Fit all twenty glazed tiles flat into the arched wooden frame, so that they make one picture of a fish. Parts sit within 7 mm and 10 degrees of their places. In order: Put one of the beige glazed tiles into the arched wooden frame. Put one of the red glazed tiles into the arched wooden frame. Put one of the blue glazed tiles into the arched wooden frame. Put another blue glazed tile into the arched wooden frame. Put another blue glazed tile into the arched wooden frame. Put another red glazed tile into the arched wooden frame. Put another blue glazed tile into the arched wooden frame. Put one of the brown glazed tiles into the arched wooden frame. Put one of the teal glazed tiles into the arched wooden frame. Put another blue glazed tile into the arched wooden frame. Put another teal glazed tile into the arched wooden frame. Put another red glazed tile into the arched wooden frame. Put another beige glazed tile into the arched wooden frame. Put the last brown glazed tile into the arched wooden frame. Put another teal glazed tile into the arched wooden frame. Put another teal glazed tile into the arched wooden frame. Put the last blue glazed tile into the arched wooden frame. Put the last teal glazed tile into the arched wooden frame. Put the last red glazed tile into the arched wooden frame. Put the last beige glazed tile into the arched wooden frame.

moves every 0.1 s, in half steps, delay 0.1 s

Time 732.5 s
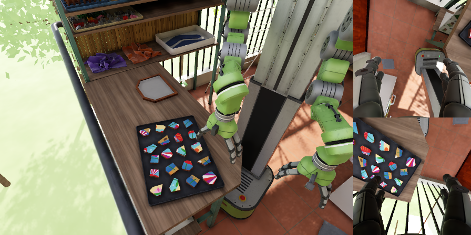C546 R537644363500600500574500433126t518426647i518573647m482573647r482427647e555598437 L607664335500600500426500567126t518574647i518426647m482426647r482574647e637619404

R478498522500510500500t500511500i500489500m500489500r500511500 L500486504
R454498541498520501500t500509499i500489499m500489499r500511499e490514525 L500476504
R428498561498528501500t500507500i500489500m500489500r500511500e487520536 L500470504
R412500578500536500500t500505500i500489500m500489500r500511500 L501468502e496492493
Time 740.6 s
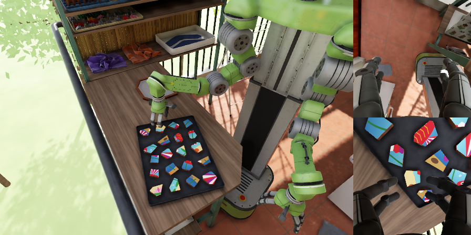C546 R478698442500600500472500404053t518465635i518534635m482535635r482466635e550653464 L600705328500600500426500567126t518574647i518426647m482426647r482574647e632660395

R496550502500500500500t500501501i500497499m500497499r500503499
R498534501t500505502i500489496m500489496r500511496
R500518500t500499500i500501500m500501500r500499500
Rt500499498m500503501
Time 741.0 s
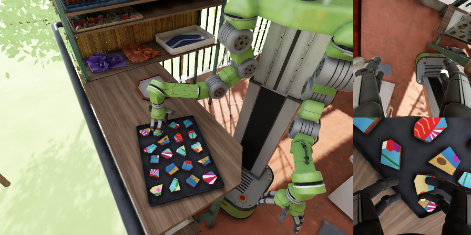C546 R477706442500600500472500404047t518467636i518530633m482531633r482470633e549657464 L600705328500600500426500567126t518574647i518426647m482426647r482574647e632660395

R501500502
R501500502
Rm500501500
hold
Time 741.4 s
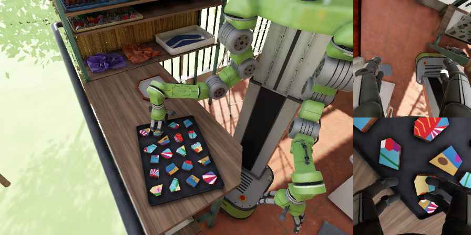C546 R477707442500600500472500404052t518466634i518534634m482534634r482466633e550657464 L600705328500600500426500567126t518574647i518426647m482426647r482574647e632660395

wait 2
R498498492
R494496483
R488496472500498500500
R487498466500496500500
